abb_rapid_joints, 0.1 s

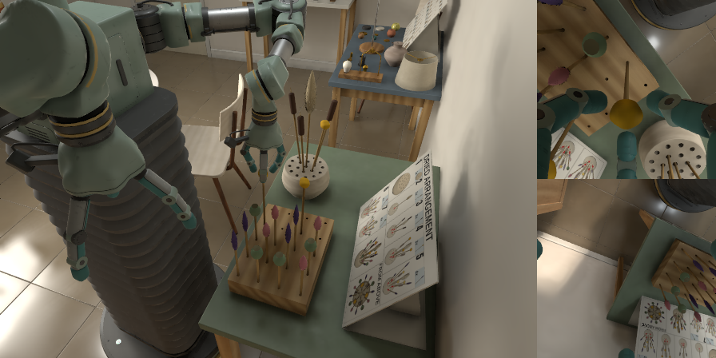R joints 118 53 -92 107 -115 130 100, 432 -282 498, 0 0 -100, 0 100 0, 142, tips 0 -82 147, 71 41 147, -71 41 147. L joints 93 39 -105 121 -118 88 -127, 405 142 255, -3 -8 -100, -100 5 3, 38, tips 0 28 146, 23 -13 146, -24 -13 146. Torso joints 481. Base. Camera 761 -485 862, -36 66 -66, 89 45 -4
T_ROB_R: MoveAbsJ [117.8,53.0,-92.3,107.4,-115.0,130.5,99.6], vmax, fine, tool0;
T_ROB_R: g_MoveTo 142.1;
T_ROB_R: Set_thumb [0.0,-81.8,146.7];
T_ROB_R: Set_index [70.7,40.8,146.7];
T_ROB_R: Set_middle [-70.7,40.8,146.7];
T_ROB_L: MoveAbsJ [92.7,39.3,-104.6,121.4,-118.5,87.9,-127.0], vmax, fine, tool0;
T_ROB_L: g_MoveTo 38.5;
T_ROB_L: Set_thumb [0.0,27.6,146.4];
T_ROB_L: Set_index [23.4,-13.3,146.0];
T_ROB_L: Set_middle [-23.6,-13.4,146.3];
Set_torso [481.1];
Set_base [0.0,0.0,0.0];

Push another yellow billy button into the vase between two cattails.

T_ROB_L: MoveAbsJ [92.6,39.3,-104.6,121.4,-118.6,87.8,-126.9], vmax, fine, tool0;
T_ROB_L: g_MoveTo 32.4;
T_ROB_L: Set_thumb [0.0,23.6,146.4];
T_ROB_L: Set_index [20.9,-11.8,146.0];
T_ROB_L: Set_middle [-20.1,-11.4,146.3];
